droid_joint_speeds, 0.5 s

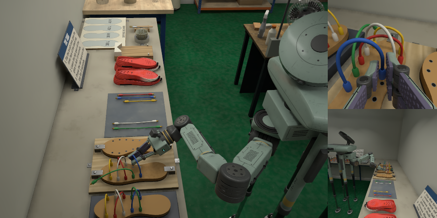R joints -55 107 93 138 -36 -93 72, 752 -8 84, 86 29 -42, 33 -94 1, 10. Torso joints 603. Base. Camera 736 752 1027, -9 -74 -66, -99 10 3

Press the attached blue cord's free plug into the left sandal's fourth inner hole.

[0.01, -0.01, 0.03, 0.00, 0.02, 0.00, -0.01, 1.00, 0.000, 0.000, 0.000, 0.000]
